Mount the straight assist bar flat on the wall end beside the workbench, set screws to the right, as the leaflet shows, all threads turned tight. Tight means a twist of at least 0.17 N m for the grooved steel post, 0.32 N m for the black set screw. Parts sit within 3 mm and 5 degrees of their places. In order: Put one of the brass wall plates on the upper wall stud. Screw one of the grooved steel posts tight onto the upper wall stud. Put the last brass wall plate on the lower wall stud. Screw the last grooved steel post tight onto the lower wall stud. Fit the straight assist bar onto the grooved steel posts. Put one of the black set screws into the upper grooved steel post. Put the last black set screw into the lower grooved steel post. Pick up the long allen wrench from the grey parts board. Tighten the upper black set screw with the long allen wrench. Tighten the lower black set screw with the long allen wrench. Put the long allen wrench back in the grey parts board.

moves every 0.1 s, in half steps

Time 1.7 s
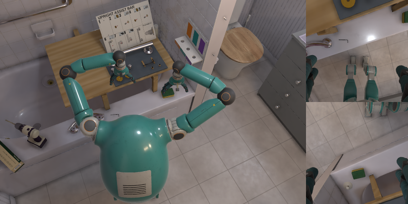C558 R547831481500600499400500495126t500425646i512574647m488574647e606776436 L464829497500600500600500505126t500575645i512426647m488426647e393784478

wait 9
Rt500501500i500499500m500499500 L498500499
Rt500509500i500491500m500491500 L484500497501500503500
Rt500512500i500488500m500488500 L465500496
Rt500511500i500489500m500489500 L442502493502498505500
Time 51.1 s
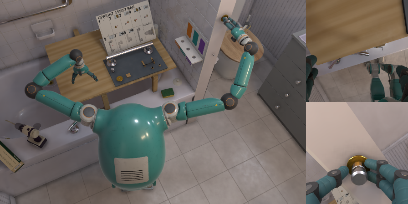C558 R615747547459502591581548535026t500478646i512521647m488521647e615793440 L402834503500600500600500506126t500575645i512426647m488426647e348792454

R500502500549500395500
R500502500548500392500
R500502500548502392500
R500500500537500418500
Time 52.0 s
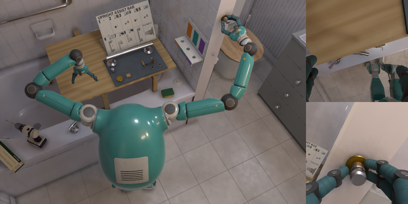C558 R615748547459501591577446535026t500478646i512521647m488521647e615794439 L402834503500600500600500506126t500575645i512426647m488426647e348792454

hold
Rt500506500i500495500m500495500
Rt500501500i500494500m500495500
Ri500495500m500500499
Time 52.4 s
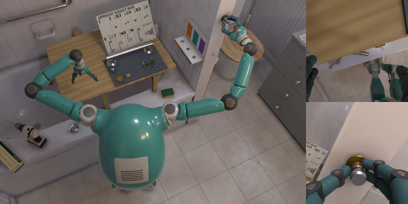C558 R615748547459501591577447535017t500482646i512515647m488517647e615794439 L402834503500600500600500506126t500575645i512426647m488426647e348792454

Ri500494500
Rt500507498i500497499m500496499
Rt500514495i500493496m500490497
Rt500516493i500491495m500487496
Ri500490496
R500500500490500524500
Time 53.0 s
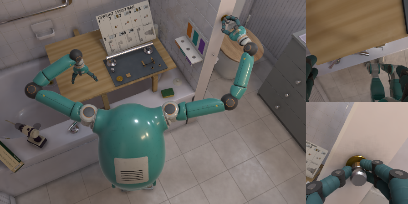C558 R615748547459501591578448535013t500484645i512513646m488516646e615794439 L402834503500600500600500506126t500575645i512426647m488426647e348792454

R501498498470500566500t500514494m500487496e501502503
R501498498456500594500t500515494i500490496
R500498500454498604500t500516493i500489495m500486495
R500498500452500608500t500517493i500488495m500485495
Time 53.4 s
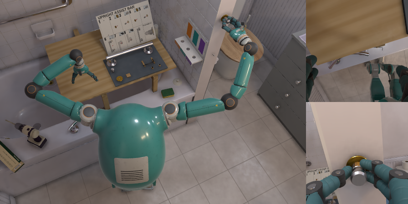C558 R615748547460501591590521539013t500484645i512513646m488516647e615794440 L402834503500600500600500506126t500575645i512426647m488426647e348792454

R500498500452500608500t500518492i500487495m500483494
R500500500452498608500t500519491i500487494
R501500498453498606500
R498500499451500605500e499498502
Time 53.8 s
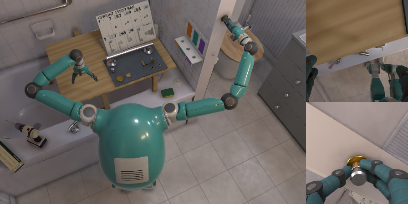C558 R615748547460502592544588517013t500484645i512512646m488516647e614792439 L402834503500600500600500506126t500575645i512426647m488426647e348792454

R498500499452500608500
R498498499452498608500
R497498497452498608500
R497498497453500606500
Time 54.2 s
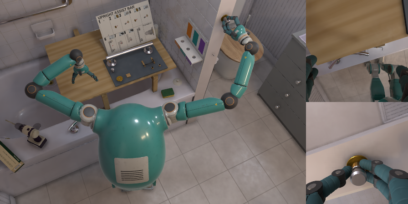C558 R616748547459503591476596486013t500484645i512512646m488516647e614791439 L402834503500600500600500506126t500575645i512426647m488426647e348792454

R494498498453500606500
R495496496452500608500e499496497
R495496496452500608500
R494496498455500607500
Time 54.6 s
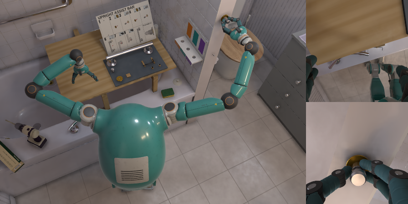C558 R616749548459503591417540461013t500484645i512512646m488516647e614790438 L403834503500600500600500506126t500575645i512426647m488426647e348792454

R495494496455500607500
R495494496455500607500
R496494498452500608500e496492494
R497494497452500608500
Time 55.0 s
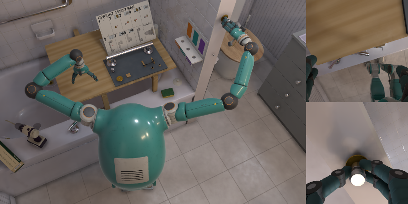C558 R615749547458502591423447466013t500484645i512512646m488515646e613788436 L402834503500600500600500506126t500575645i512426647m488426647e348792454

R496494498453500606500
R496494498453500606500
R498494499452500608500
R498494499453500606500i500489496
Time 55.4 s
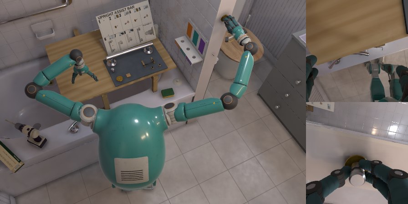C558 R615749547458502591487401496013t500483645i512511645m488514646e611784434 L402834503500600500600500506126t500575645i512426647m488426647e348792454

R498494499453500606500e490482492
R498496499463500582500
R498496499483500541500
R498498499495500511500
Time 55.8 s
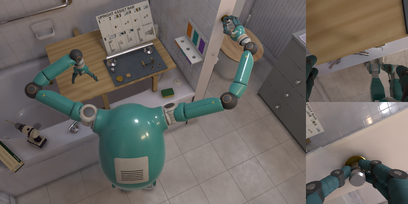C558 R615748547459501591534407516012t500483645i512510646m488514646e609781433 L402834503500600500600500506126t500575645i512426647m488426647e348792454

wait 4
R498496499
hold
Ri500491496
hold
hold
Rt500511496i500496498m500493497
Rt500501500i500499500m500499500
Rt500499500i500501500m500501500
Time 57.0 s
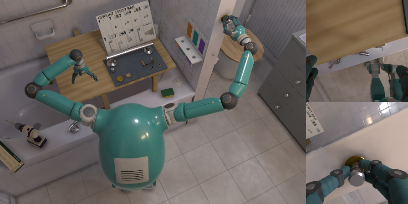C558 R615748547459501591534407516015t500481646i512511646m488515646e609781433 L402834503500600500600500506126t500575645i512426647m488426647e348792454

Rt500498500i500503500m500503500
Rt500498499i500505500m500504500
R497500501t500497499i500508500m500506500
Ri500507501m500504500
